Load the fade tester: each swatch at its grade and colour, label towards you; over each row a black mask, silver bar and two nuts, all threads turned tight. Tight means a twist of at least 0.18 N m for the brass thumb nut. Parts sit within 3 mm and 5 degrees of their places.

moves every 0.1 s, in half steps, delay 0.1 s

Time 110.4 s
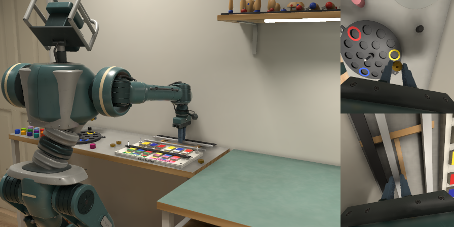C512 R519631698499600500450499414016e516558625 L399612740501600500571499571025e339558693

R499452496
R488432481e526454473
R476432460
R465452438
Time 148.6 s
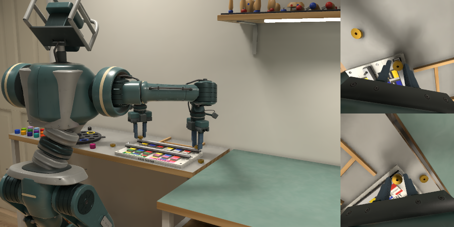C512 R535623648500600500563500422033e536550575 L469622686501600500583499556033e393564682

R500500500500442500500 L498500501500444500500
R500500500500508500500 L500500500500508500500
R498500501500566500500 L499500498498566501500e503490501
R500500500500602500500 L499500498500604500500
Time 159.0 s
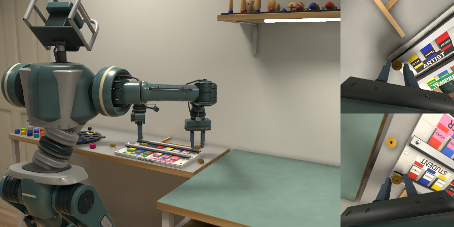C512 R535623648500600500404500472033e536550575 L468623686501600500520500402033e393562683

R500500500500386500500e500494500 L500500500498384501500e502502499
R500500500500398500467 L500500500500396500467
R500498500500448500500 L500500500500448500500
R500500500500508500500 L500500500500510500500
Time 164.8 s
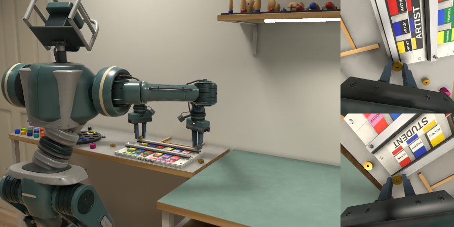C512 R535624648500600500445500583027e536550575 L469624686501600500412501452027e393561683

R502500499500568500500 L499500498500568500500
hold
R501500497500506500500 L500500500500506500500
hold
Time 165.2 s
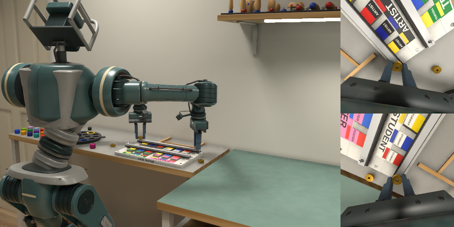C512 R535624648499600500480500598025e536551574 L469624686501600500401501488025e393560683

hold
R499500498500524500500 L499500498500524500500
R499500498500544500500e501494504 L499500498500544500500
R502500499499536498500 L500500500500534500500
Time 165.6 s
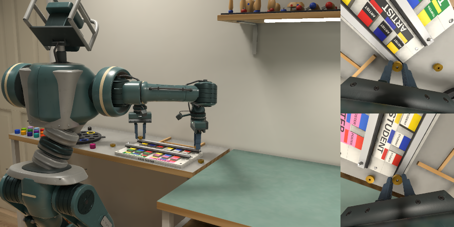C512 R535624648499600501491499600026e536551574 L469624685501600500400501500026e393560683

R502500499497514499510 L498500501500514500510
R501500497498504501509 L500500500500504500509
hold
R500500500
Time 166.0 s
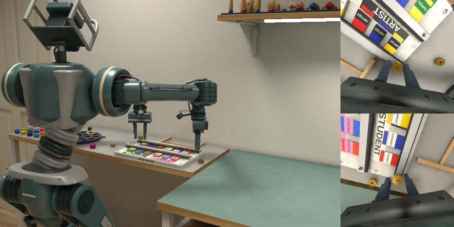C512 R535624647499600500502500600036e536550575 L469624685501600499401501511035e393560683

R500496500500498500500 L500496500
R500478500500494500500 L498480501500498500500
R500458496500484500500 L494462500500490500500
R501462487500452500500 L478462498500462500500
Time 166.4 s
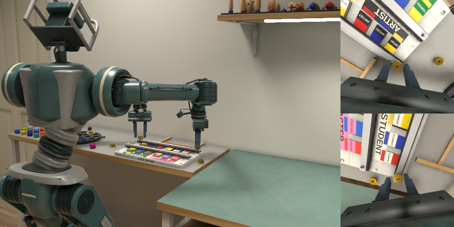C512 R535621647499600500499500600035e536550574 L469621686501600499400501509035e393559683

R501480476500418500500 L459472494500430500500e460484524
R502494471500400500500 L448486494500414500500e448492527
R504498471500396500500 L446494493500408500500e449496524
R503500469500396500500 L445500491498404501500
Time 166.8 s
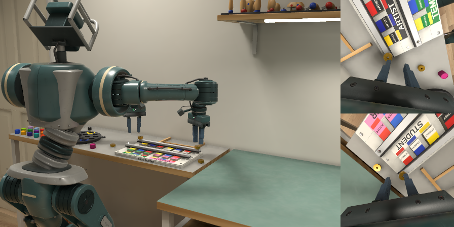C512 R536616642500600500443500582035e536549569 L460616684501600500408501460035e385556688

R503500469500396500500 L446500493498404501500
R502500471500396500500 L444500494498406501500
R502500471500396500500 L443500492499406503500
R504500471500396500500 L443500492499406503500e451502511
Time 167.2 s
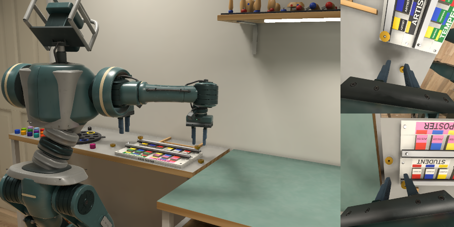C512 R536616636500600500402500519035e536550562 L448616683501600500456500410035e373557692

R504500471499396503500 L446504493500406500500e450502509
R504500471499396503500 L451518496500414500500e451508506
R502504471500398500500 L460534496498430501500
R502516471500402500500 L477538496498460501500
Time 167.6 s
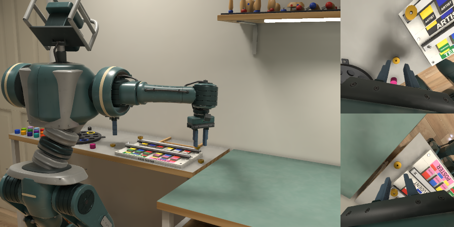C512 R537616630499600500416499446035e535550556 L437618682501600500519499402035e362558694

R503530475500414500500 L491532499500486500500
R503536486500448500500 L499518498
R500534496500480500500 L500506500
R500520500
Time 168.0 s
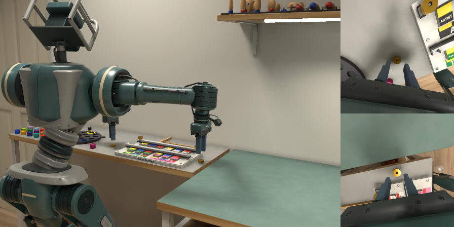C512 R537622625499600500452499412035e534550552 L435624681501600499531499405035e359562694

hold
R500500500500500500500
hold
R500502500 L501504502
R502520499 L501522502
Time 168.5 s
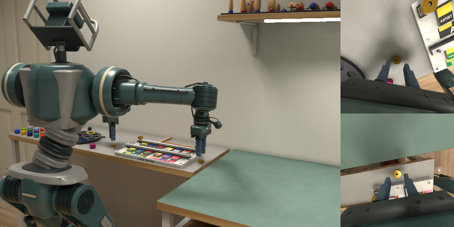C512 R537624625499600500453499412035e534551553 L435624681501600499530499405035e360562694

R504538499 L503540501501500502500
R503540501 L503542501
R501532502 L501534502
R500518500 L498520501
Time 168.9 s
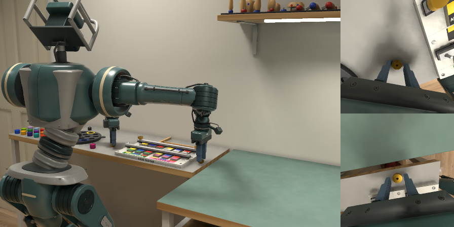C512 R538631625499600500453499412035e534552554 L435631682500600500530500405035e361565693

hold
hold
R500500500500500500465 L500498500500500500465
hold
hold
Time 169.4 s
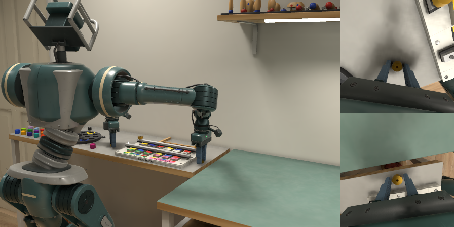C512 R538633625499600500453499412030e534552555 L435633682500600500530499405032e361566693

hold
hold
hold
R500474500 L500478500
R497448499500494500500 L502454499500494500500
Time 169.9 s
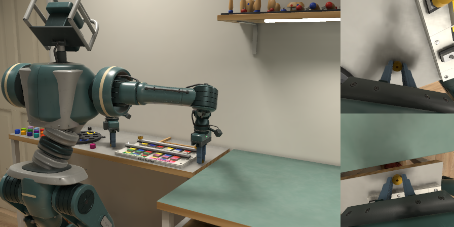C512 R538633625499600500453499412026e534552555 L435632682500600500530499405024e361566693

R491430499502468499500 L510432492500474500500e507466506
R483428500500440500500 L518428485500450500500e517464504
R477448502500416500500 L526444479500426500500
R474476504500400500500 L530470473498410501500
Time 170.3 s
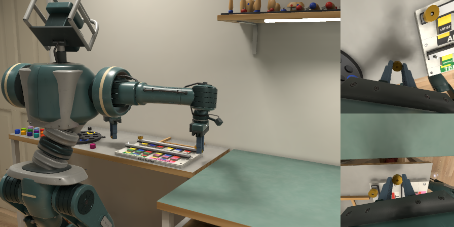C512 R536619625500600500474500403026e533550551 L437620680500600500548500412024e362560694

R473494502498394501500 L534490472500402500500
R473500502498394501500 L535498474500400500500
R471500503500394500500 L533502474500400500500e533510491
R471500503500394500500 L533502474500400500500e535506491
